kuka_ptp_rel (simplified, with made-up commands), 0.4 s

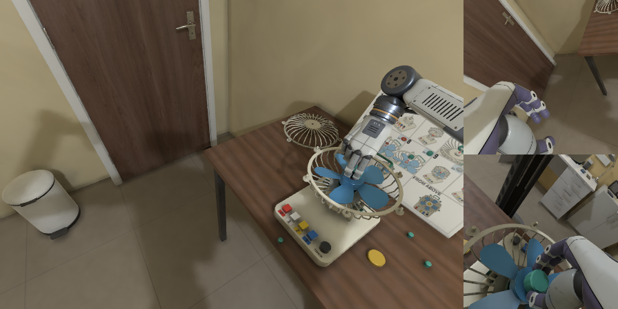R joints 86 31 -87 51 119 -108 -118, 586 -238 194, 0 0 -100, -80 61 0, 26, tips 15 26 125, 24 67 125, 7 67 125, -10 40 58, -21 40 53. L joints 90 119 -46 127 110 -87 15, 280 450 425, 0 -1 -100, -100 0 0, 26, tips 15 -26 124, 24 -67 126, 6 -67 125, -10 -40 66, -22 -39 59. Torso joints 682. Base. Head 10 44. Camera 131 15 637, 71 13 -69, 17 -98 0

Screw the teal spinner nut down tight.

R: PTP_REL {A1 -2.21, A2 15.88, A3 1.64, A4 22.50, A5 -0.89, A6 30.44, A7 43.55}
R: GRIP(11.0)
R: SET_thumb({thumb_x -0.2, thumb_y 1.9, thumb_z -1.1})
R: SET_middle({middle_x -0.5, middle_y -2.1, middle_z -1.0})
R: SET_little({little_x -0.5, little_y 1.1, little_z -0.9})
L: PTP_REL {A1 -0.01, A2 0.05, A3 -0.44, A4 -0.10, A5 -0.17, A6 0.27, A7 -0.22}
L: GRIP(27.0)
